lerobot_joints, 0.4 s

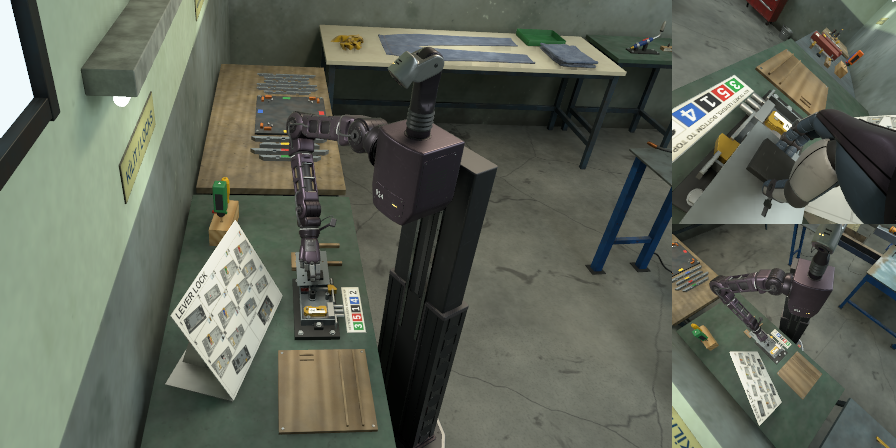R joints 12 76 -83 120 5 -11 31, 196 -203 77, -4 3 -100, 51 86 1, 33, tips 12 17 104, 20 62 105, 5 62 105, -9 35 47, -18 35 43. Torso joints 927. Base. Camera 1017 941 1270, -50 -64 -58, -82 57 7
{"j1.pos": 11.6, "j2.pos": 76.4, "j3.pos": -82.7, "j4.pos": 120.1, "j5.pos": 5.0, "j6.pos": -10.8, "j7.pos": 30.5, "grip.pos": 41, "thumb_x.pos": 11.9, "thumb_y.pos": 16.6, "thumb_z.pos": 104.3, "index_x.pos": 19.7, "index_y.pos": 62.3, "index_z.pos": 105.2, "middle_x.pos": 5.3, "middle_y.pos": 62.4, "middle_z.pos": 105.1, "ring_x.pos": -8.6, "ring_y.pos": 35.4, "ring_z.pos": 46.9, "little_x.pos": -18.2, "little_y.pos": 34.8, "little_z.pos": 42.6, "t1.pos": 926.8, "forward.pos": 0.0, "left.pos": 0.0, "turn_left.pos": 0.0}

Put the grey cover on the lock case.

{"j1.pos": 18.0, "j2.pos": 65.0, "j3.pos": -84.6, "j4.pos": 121.6, "j5.pos": 9.7, "j6.pos": -25.2, "j7.pos": 26.9, "grip.pos": 23, "thumb_x.pos": 14.6, "thumb_y.pos": 48.8, "thumb_z.pos": 93.1, "index_x.pos": 17.8, "index_y.pos": 45.8, "index_z.pos": 101.2, "middle_x.pos": 4.8, "middle_y.pos": 46.4, "middle_z.pos": 99.9, "ring_x.pos": -8.9, "ring_y.pos": 34.9, "ring_z.pos": 47.2, "little_x.pos": -17.9, "little_y.pos": 35.0, "little_z.pos": 42.4, "t1.pos": 927.0, "forward.pos": 0.1, "left.pos": 0.1, "turn_left.pos": 0.0}
